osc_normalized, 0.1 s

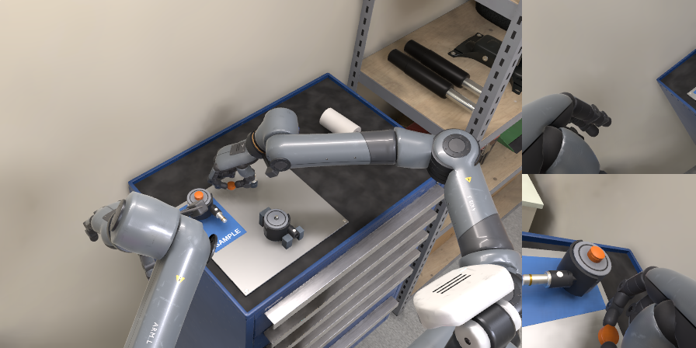R 692 -96 30, 1 0 -100, 74 67 1, 6, tips 17 29 107, 25 60 109, 6 44 67, -13 41 60. L 523 243 285, 0 0 -100, -100 0 0, 96, tips 17 13 122, 29 -106 123, 6 -107 125, -18 -107 121. Base. Camera -6 448 1100, 48 -44 -76, -64 -76 4

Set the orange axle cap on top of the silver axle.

[-0.135, -0.032, 0.058, 0.000, 0.000, 0.000, 1.00, 0.000, 0.000, 0.000, 0.000, 0.000, 0.000, 0.000, 0.000, -0.009, 0.000, 0.006, -0.003, 0.000, 0.000, 0.000, 0.000, 0.000, 0.000, -1.00, 0.000, 0.000, 0.000, 0.000, 0.000, 0.000, 0.000, 0.000, 0.000, 0.000, 0.000, 0.000, 0.000, 0.000, 0.000]
